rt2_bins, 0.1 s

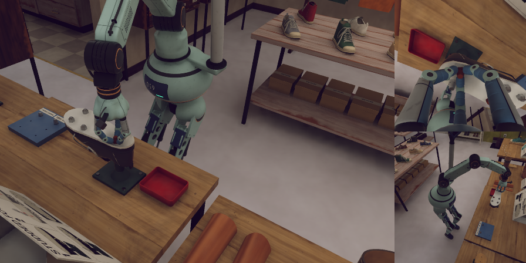R 523 303 972, -1 1 -100, 10 -100 -1, 12, tips 0 -14 147, 12 7 146, -12 7 146. Base. Camera 946 901 1561, -64 -47 -61, -63 77 6

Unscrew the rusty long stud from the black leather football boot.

0 128 128 126 128 128 128 255 128 128 128 129 128 128 128 128 128 128 128 128
